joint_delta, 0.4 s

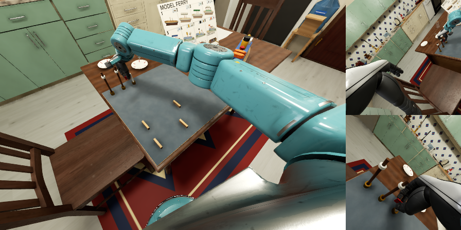R joints 98 5 -78 47 55 -60 29, 750 -48 70, 3 -6 -100, 96 27 1, 9, tips 15 35 125, 24 59 126, 6 59 125. L joints 143 73 -66 108 97 -113 36, 417 380 400, 0 0 -100, -100 0 0, 96, tips 15 12 123, 21 -106 124, 4 -106 125. Torso joints 159. Base. Head -26 54. Camera 202 -32 440, 52 -25 -81, -43 -90 0

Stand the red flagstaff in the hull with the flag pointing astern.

R496500499498498503500492t500508500i500492500m500492500 B500500500 E501500
